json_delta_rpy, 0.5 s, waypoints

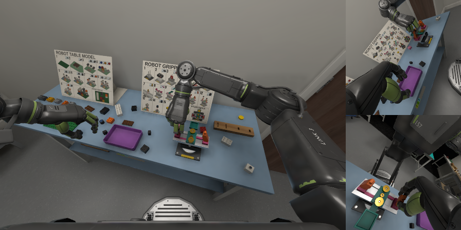R 397 -30 982, 0 0 -100, -95 32 0, 13, tips 15 31 124, 24 60 125, 7 60 125, -10 43 56, -22 42 50. L 338 306 1037, 0 0 -100, -64 77 0, 31, tips 15 -24 124, 24 -70 126, 6 -70 125, -10 -40 66, -21 -39 59. Base. Head 0 49. Camera 101 2 1403, 66 0 -75, 0 -100 0

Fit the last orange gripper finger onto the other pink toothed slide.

{"right": {"position": {"x": 0.1, "y": -0.1, "z": -9.8}, "grip": 0.00, "thumb": {"thumb_x": 2.4, "thumb_y": 20.7, "thumb_z": -7.1}, "index": {"index_x": -2.1, "index_y": -10.4, "index_z": -3.6}, "middle": {"middle_x": -1.0, "middle_y": -10.8, "middle_z": -4.9}, "ring": {"ring_x": -0.2, "ring_y": 0.3, "ring_z": -0.1}, "little": {"little_x": 0.4, "little_y": 0.0, "little_z": -0.1}}, "left": {"position": {"x": -0.1, "y": 0.2, "z": 0.0}, "grip": 0.33, "thumb": {"thumb_x": 0.6, "thumb_y": 0.0, "thumb_z": 0.3}, "index": {"index_x": 0.2, "index_y": -0.2, "index_z": 0.0}, "middle": {"middle_x": 0.0, "middle_y": 0.1, "middle_z": 0.0}, "ring": {"ring_x": 0.0, "ring_y": -0.1, "ring_z": 0.1}, "little": {"little_x": 0.4, "little_y": -0.5, "little_z": -0.4}}, "base": {"forward": 0.0, "left": -0.2, "turn_left": 0.0}, "head": {"pan": -0.1, "tilt": -0.1}}
